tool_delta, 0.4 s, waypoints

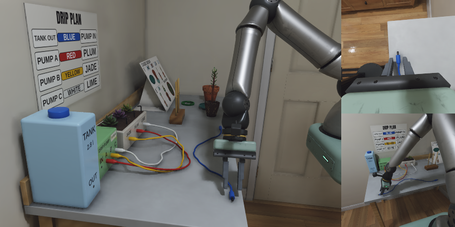R 178 400 625, -6 90 -44, -99 0 13, 26. Base. Camera 435, 1 30 95, 100 -2 0

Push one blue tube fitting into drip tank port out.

R493500518500500500500
